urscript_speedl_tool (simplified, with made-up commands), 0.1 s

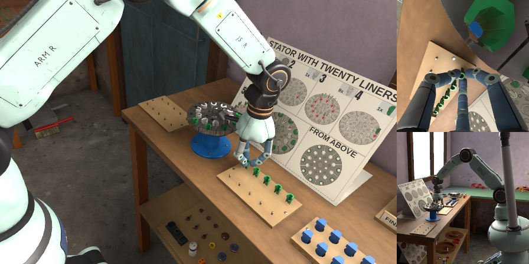R 170 529 596, 0 100 0, 78 0 63, 10, tips 0 -13 147, 12 7 147, -11 6 147. Base. Camera 568, 4 60 80, 100 -7 0

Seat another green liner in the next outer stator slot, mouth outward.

speedl(in_tool([0.000, 0.000, 0.000, 0.00, 0.00, 0.00]), a=5)
rq_move(255)
set_thumb([0.000, 0.034, -0.019])
set_index([-0.043, -0.024, -0.028])
set_middle([0.049, -0.033, -0.027])
set_base([0.000, 0.000, 0.00])
